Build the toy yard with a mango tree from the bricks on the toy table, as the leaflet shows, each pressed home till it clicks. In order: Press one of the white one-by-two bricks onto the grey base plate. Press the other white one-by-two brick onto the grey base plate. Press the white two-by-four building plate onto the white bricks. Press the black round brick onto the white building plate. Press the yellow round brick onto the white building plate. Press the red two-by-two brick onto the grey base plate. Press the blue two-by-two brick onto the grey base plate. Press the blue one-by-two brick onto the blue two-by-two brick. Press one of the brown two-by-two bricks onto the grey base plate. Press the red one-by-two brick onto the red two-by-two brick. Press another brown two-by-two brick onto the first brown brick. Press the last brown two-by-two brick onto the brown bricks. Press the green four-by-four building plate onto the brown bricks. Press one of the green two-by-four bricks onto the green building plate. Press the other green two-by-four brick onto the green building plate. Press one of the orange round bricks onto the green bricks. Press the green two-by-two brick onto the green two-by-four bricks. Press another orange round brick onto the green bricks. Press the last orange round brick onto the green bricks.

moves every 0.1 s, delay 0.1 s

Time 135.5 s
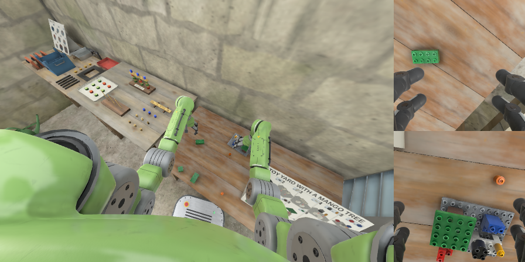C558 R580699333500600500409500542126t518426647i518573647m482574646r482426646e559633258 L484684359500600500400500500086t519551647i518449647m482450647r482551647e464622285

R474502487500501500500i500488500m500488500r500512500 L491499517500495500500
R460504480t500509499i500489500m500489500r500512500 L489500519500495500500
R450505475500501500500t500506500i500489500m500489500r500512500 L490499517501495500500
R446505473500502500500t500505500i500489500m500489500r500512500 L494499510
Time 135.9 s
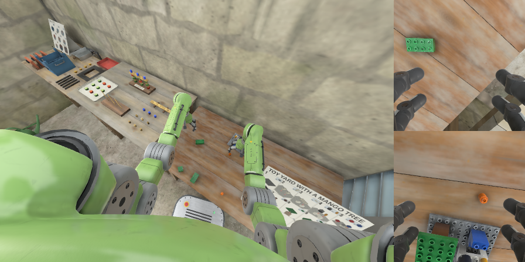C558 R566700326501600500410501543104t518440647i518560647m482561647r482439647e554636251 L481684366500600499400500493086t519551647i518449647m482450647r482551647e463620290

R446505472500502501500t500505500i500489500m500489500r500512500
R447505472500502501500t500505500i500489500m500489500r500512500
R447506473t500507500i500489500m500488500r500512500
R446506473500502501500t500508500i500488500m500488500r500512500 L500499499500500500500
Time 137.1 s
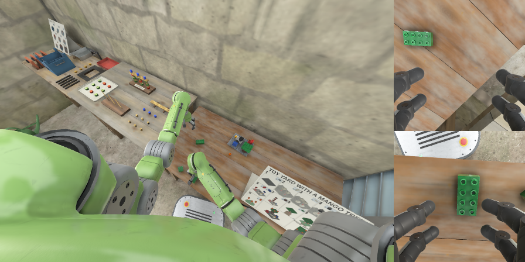C558 R499709294501600500413501549055t518464647i518534647m482535647r482466647e545642232 L480684369500600500400500492086t519551647i518449647m482450647r482551647e464619293

R495511497i500501500r500499500
R500507499
hold
hold
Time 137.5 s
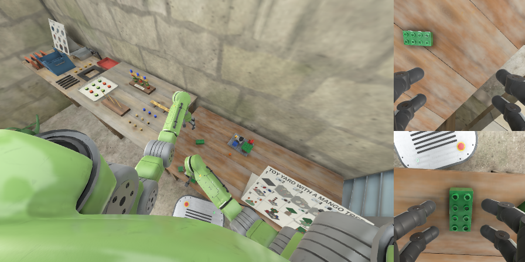C558 R496713293500600500413500550054t518464647i518535647m482535647r482465647e544642232 L480684369500600500400500492086t519551647i518449647m482450647r482551647e464619293

hold
hold
hold
L501499499
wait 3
R500509499500503500500t500506500i500494500m500494500r500506500
R499517499500505500500t500512500i500489500m500489500r500511500
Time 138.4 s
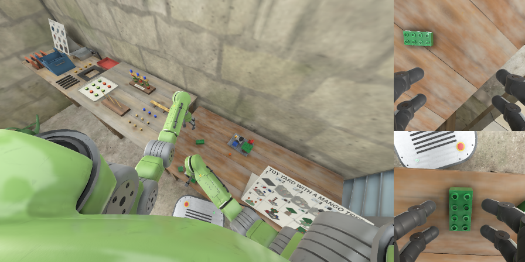C558 R496713293500600500413500550055t518464647i518535647m482535647r482465647e544642232 L480684369500600500400500492086t519551647i518449647m482450647r482551647e464619293

R499515499500504500500t500513500i500488500m500488500r500512500
R500508499t500513500i500487500m500487500r500512500
Rt500504499i500495499m500495499r500504499
R500499499501500500500t500512496i500483494m500483494r500517494
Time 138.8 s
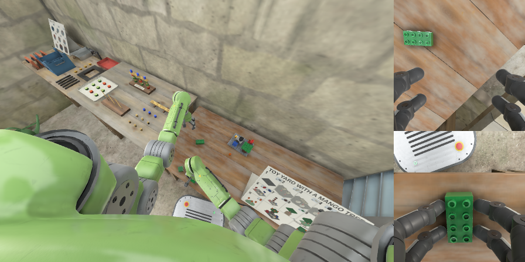C558 R496719293500600499416500554033t518476647i518525647m482524647r482475647e543643233 L480684369500600500400500492086t519551647i518449647m482450647r482551647e464619293

Rt500522490i500469485m500470485r500530486
Rt500528486i500461479m500462479r500538479
Ri500462480m500463480r500537480
Ri500463480
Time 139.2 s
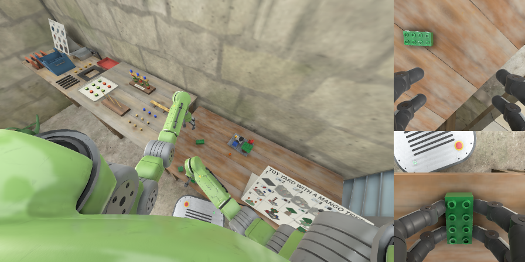C558 R496719293500600500416500554025t518480646i518521646m482520646r482479646e543643233 L480684369500600500400500492086t519551647i518449647m482450647r482551647e464619293

R502498500r500536481
R507487502500499500500
R515476507500496500500 L502500498
R533474516500489500500 L510507496
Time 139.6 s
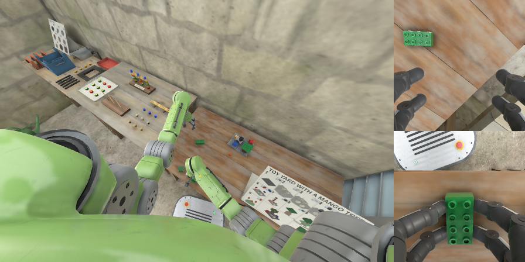C558 R497718293500600500416500554025t518480646i518521646m482520646r482479645e544643233 L480684369500600500400500492086t519551647i518449647m482450647r482551647e464619293

R550477524500481499500 L520517494
R559482528500474499500 L530527493
R561485530500469499500 L536534492500501500500
R561486530500466499500 L539537491e516510503
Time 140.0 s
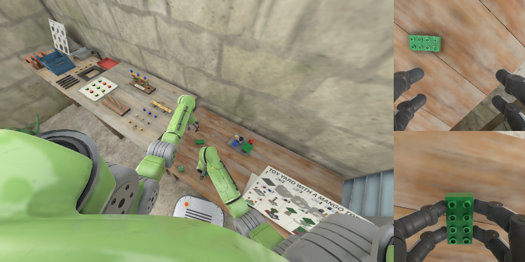C558 R513708301500600500406500535025t518480646i518521646m482520646r482479645e547641232 L486690367500600500400500492086t519551647i518449647m482450647r482551647e467621293

R560486530500465498500e503491519 L537536491e509509501
R560486530500464498500 L528532493
R560485530500464498500 L519525495
R560486530500465498500 L509519496
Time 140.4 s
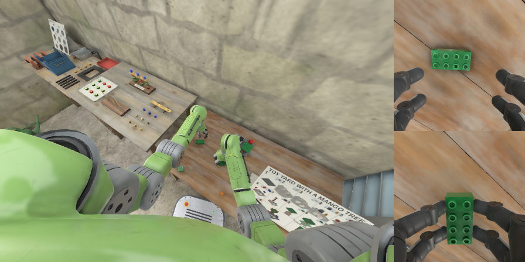C558 R539701314500600500401500485025t518480646i518521646m482520646r482480645e548638239 L502705364500600499400500493086t519551647i518449647m482450647r482551647e473624295

R559486530500466499500 L502511498
R559487530500470499500 L499505499
R559489530500474498500 L499501499
R548497524500481498500
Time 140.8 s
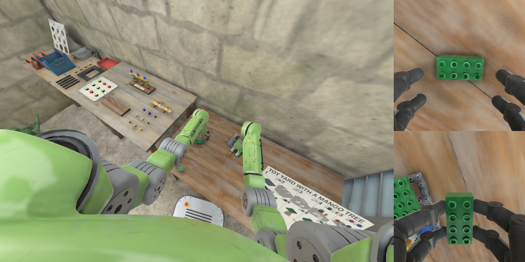C558 R568695329500600500424500435025t518480646i518521646m482520646r482480645e554633253 L505713363500600500400500493086t519551647i518449647m482450647r482551647e475624296

R534505517500489499500
R518510508501495499500
R505510502
R500507499
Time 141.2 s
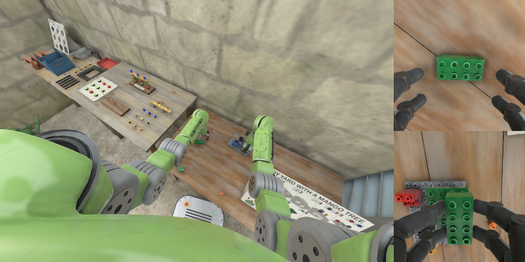C558 R583696336501600499438500421025t518480646i518521646m482520646r482480645e561629263 L505713362500600500400500493086t519551647i518449647m482450647r482551647e475624296

hold
hold
hold
R499503500
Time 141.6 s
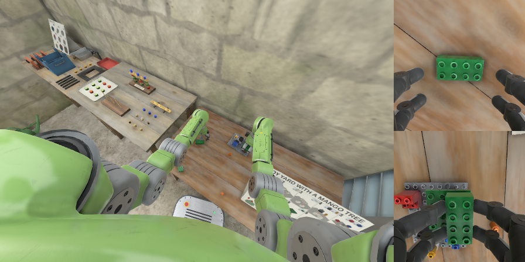C558 R584699337502600500439501421025t518480646i518521646m482520646r482480645e561629263 L505713363500600500400500493086t519551647i518449647m482450647r482551647e475624296

R499506500
R499506499
R499505499
R499506498
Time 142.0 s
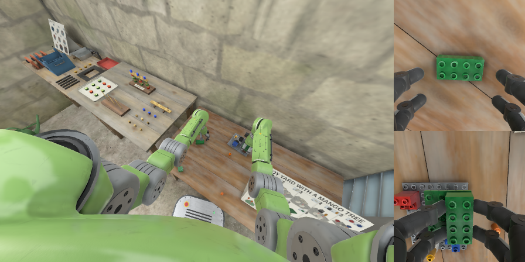C558 R584701337502600500439501421025t518480646i518521646m482520646r482480645e561630263 L505713363500600500400500493086t519551647i518449647m482450647r482551647e475624296

R499509497
R499513496
R499515496 L500500500500501500500
R499514496
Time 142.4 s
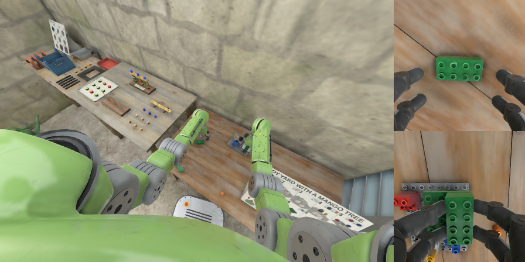C558 R584702338502600501439502421025t518480645i518521646m482520645r482480645e561630264 L505713363500600500400500493086t519551647i518449647m482450647r482551647e475624297

L501501501500500500500
hold
hold
R499515495
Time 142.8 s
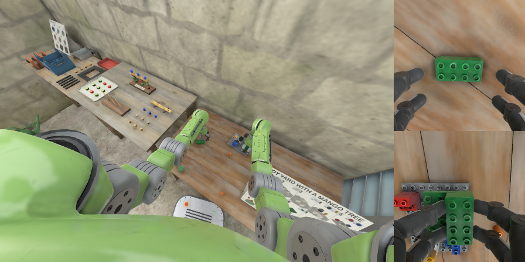C558 R585702338503600501439503421025t518481645i518521645m482521645r482480645e562630265 L505713363500600500400500493086t519551647i518449647m482450647r482551647e476624298

R499516495
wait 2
R499517494
R498518494
hold
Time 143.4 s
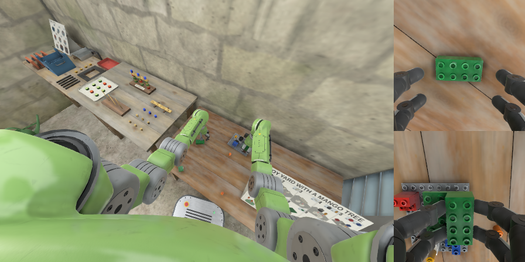C558 R585702339503600502439503421025t518481645i518521645m482521645r482480645e562630265 L506713364500600500400500493086t519551647i518449647m482450647r482551647e476624298

hold
R498519494
R498520494
R498521494
L501500501
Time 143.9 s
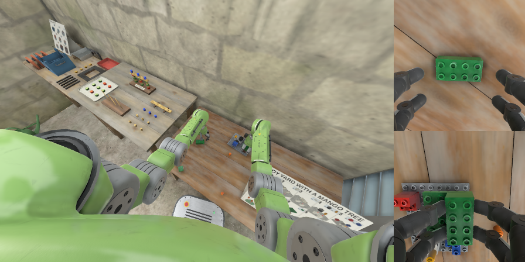C558 R585703339503600502439504421025t518481645i518521645m482521645r482480645e562630265 L506713364500600500400500493086t519551647i518449647m482450647r482551647e476624298

hold
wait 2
R498522493
hold
hold
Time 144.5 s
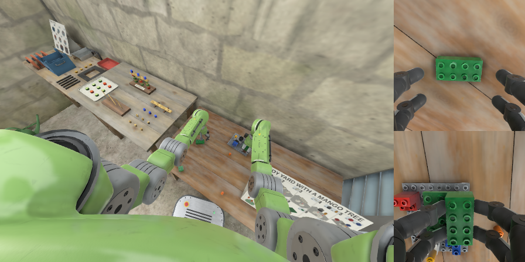C558 R585703339503600502439504421025t518481645i518521645m482521645r482480645e562630265 L506713364500600500400500493086t519551647i518449647m482450647r482551647e476624299

R498523493
R498525493
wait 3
R498527492
R498528492
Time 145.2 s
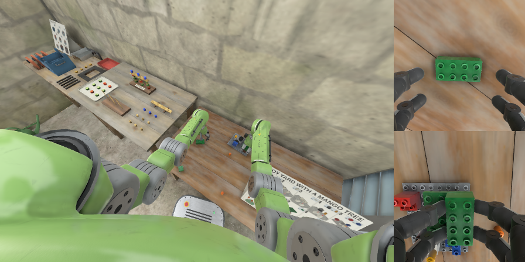C558 R585703339504600503439504421025t518481644i518521645m482521645r482480644e562630265 L506713364500600500400500493086t519551647i518449647m482450647r482551647e476624299

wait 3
R498528491
R498529491
hold
hold
R498531491
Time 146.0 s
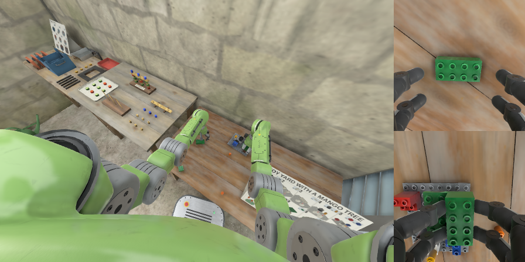C558 R585703339504600503439505421025t518481644i518521644m482521644r482480644e562631265 L506713364500600500400500493086t519551647i518449647m482450647r482551647e476624299

R498532491
hold
hold
hold
R499513495
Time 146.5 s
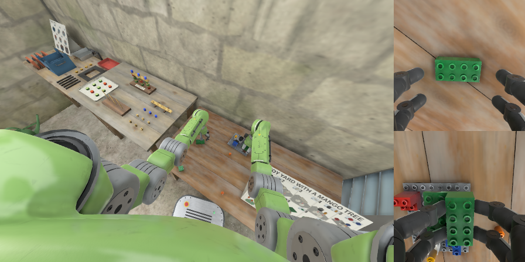C558 R585703340504600504439505421025t518481644i518522644m482521644r482480644e562631266 L506713364500600500400500493086t519551647i518449647m482450647r482551647e477624299

R500497498
R500493500
R500492500
R499493497 L498498496
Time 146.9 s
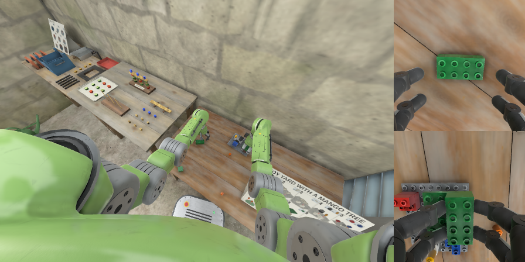C558 R584701337502600500439501421025t518480645i518521645m482521645r482480645e560630262 L505713363500600500400500493086t519551647i518449647m482450647r482551647e475624296

hold
hold
hold
hold
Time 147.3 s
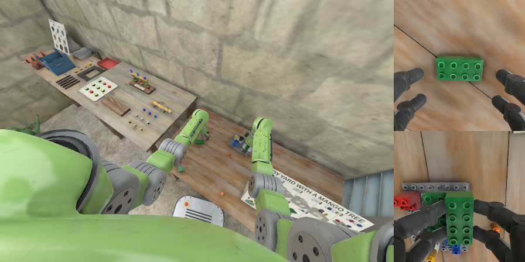C558 R584700337502600500439501421025t518480645i518521645m482521645r482480645e561630263 L505713363500600500400500493086t519551647i518449647m482450647r482551647e475624296

hold
hold
hold
hold
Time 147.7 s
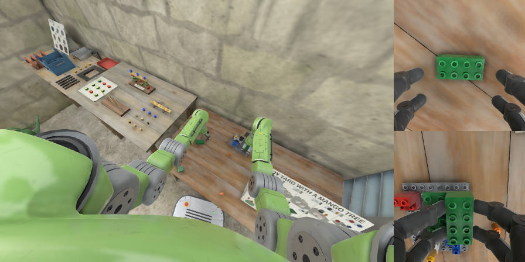C558 R584700337502600500439501421025t518480645i518521645m482521645r482480645e561629263 L505713362500600500400500493086t519551647i518449647m482450647r482551647e475624296

hold
R500500500
hold
R500500501
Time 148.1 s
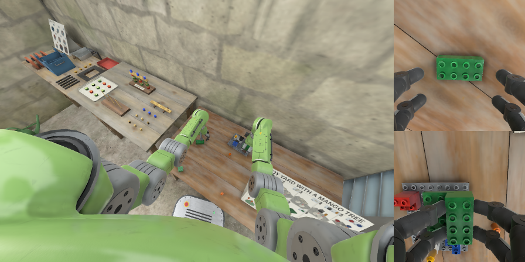C558 R584700337502600500439501421025t518480645i518521645m482521645r482480645e561629263 L505713363500600500400500493086t519551647i518449647m482450647r482551647e475624296

R500500502500500500500
hold
hold
hold
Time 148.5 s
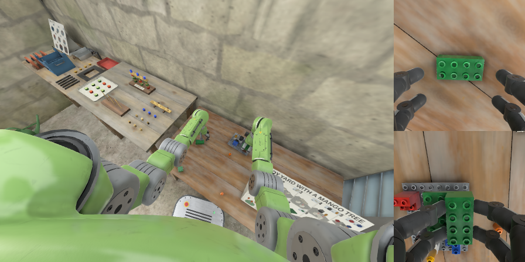C558 R584700338502600500439501421025t518480645i518521645m482521645r482480645e561629264 L505713362500600500400500493086t519551647i518449647m482450647r482551647e475624296

hold
hold
R499499498
R499498498
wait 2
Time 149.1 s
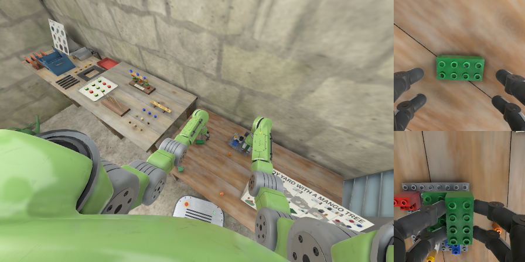C558 R584700338502600500439501421025t518480645i518521645m482521645r482480645e561629264 L505713363500600500400500493086t519551647i518449647m482450647r482551647e475624296

R499499499
hold
R499499500
R500499501
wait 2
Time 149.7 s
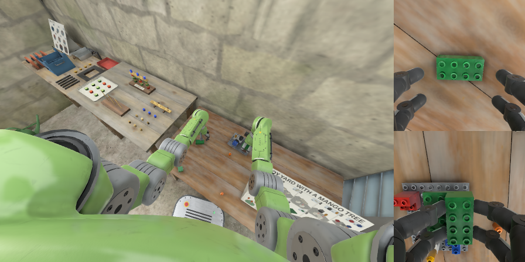C558 R584700338502600500439501421025t518480645i518521645m482521645r482480645e561629264 L505713363500600500400500493086t519551647i518449647m482450647r482551647e475624296

hold
R500499500499500501500
R500498501498500502500
R500498501
hold
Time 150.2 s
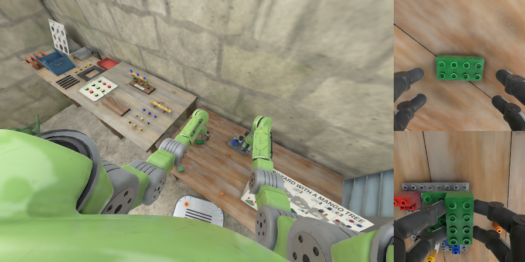C558 R584700339500600498439498421025t518480645i518521645m482521645r482480645e562628266 L505713363500600500400500493086t519551647i518449647m482450647r482551647e475624296

hold
hold
R499499500
R499499501501501500500
hold
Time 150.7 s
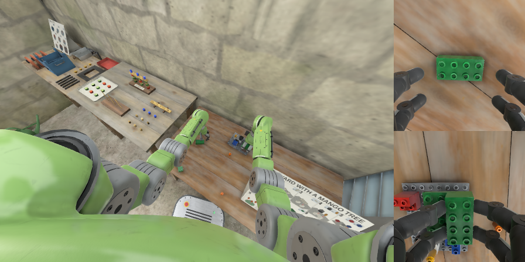C558 R584700339500600498438498421025t518480645i518521645m482521645r482480645e562628267 L505713363500600500400500493086t519551647i518449647m482450647r482551647e475624296

hold
hold
R499499500501500499500
R499500500502501499500
R499500500
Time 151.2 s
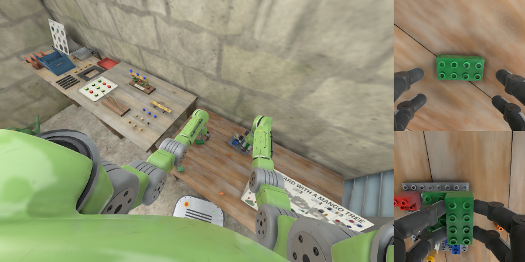C558 R584700339500600499438499422025t518480645i518521645m482521645r482480645e562628266 L505713362500600500400500493086t519551647i518449647m482450647r482551647e475624296

hold
hold
R500498499
hold
R499500498
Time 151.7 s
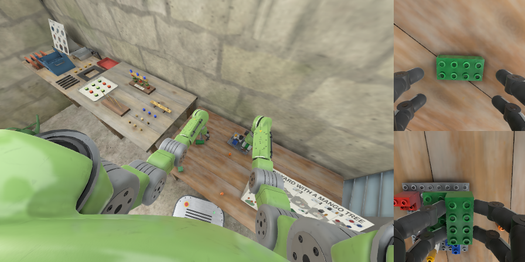C558 R584701340501600500437500422025t518480645i518521645m482521645r482480645e562628266 L505713362500600500400500493086t519551647i518449647m482450647r482551647e475624296

R498503497
R498503498
R499503498
hold
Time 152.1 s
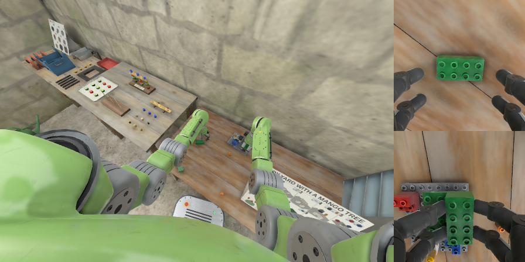C558 R584702339501600500437500422025t518480645i518521645m482521645r482480645e561629266 L505713363500600500400500493086t519551647i518449647m482450647r482551647e475624296

hold
Rt500520492i500471488m500471487r500528488
Rt500507498i500489497m500489497r500510497
Rt500499500i500500501m500500501r500500501
Rt500499500i500501500m500501500r500499500
Rt500499500i500501500m500501500r500499500
Rt500498499i500502499m500502499r500498499
Rt500498500r500498500
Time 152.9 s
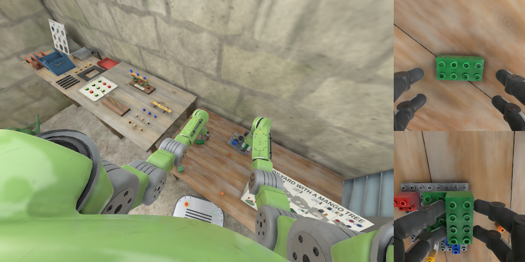C558 R584702339501600500437501422031t518478645i518524646m482524646r482478645e561629266 L505713363500600500400500493086t519551647i518449647m482450647r482551647e475624296

R499500499500500499500
R499500499
Rr500498501
hold
Rt500501500i500499500
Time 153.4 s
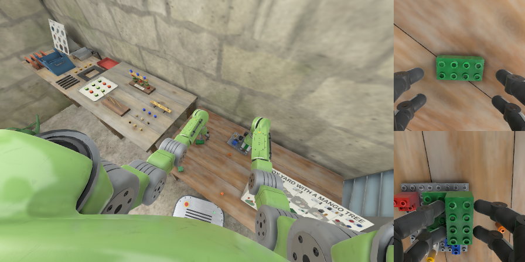C558 R584702339502600500437501422032t518477645i518524645m482525645r482477645e561629265 L505713363500600500400500493086t519551647i518449647m482450647r482551647e475624296

R500500499r500498501
hold
hold
hold
Rr500497501
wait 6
Rr500497502
hold
hold
R500493499500501501500
R500486499r500496501
R500481500500501501500r500500499
R499482498t500499500i500501500
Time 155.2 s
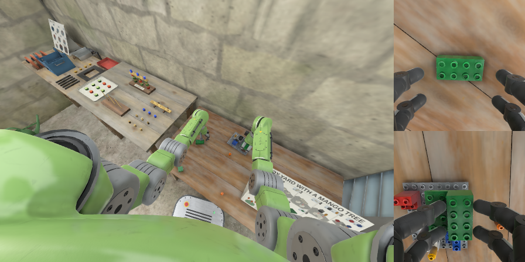C558 R584699339501600500437501423032t518477645i518524645m482525645r482474647e561629265 L505713363500600500400500493086t519551647i518449647m482450647r482551647e475624296

R498488497500501500500t500497501i500502501m500502501r500500499
R496496496t500496501i500503501r500498501
R494499494m500502501
R493500492m500502501
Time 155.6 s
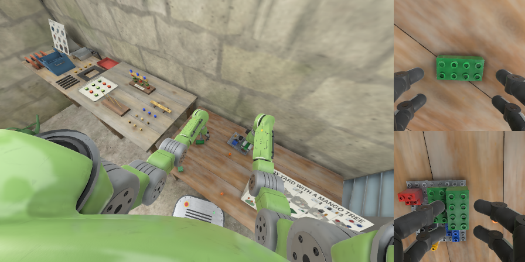C558 R583694338500600500436500424036t518475646i518526646m482526646r482474646e561628264 L505713363500600500400500493086t519551647i518449647m482450647r482551647e475624296

R495501494
R498502497
R499504499t500499500
R499506499
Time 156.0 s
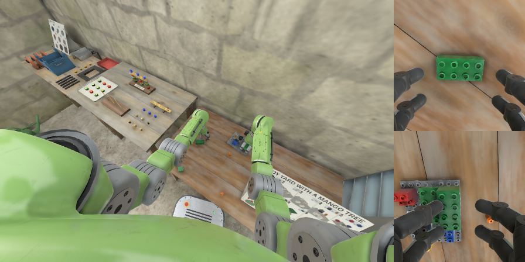C558 R581695336500600500436500424038t518473646i518527646m482527647r482473647e560629262 L505713363500600500400500493086t519551647i518449647m482450647r482551647e475624296

R499508498
R499509497i500501501
R499508497
R499510496
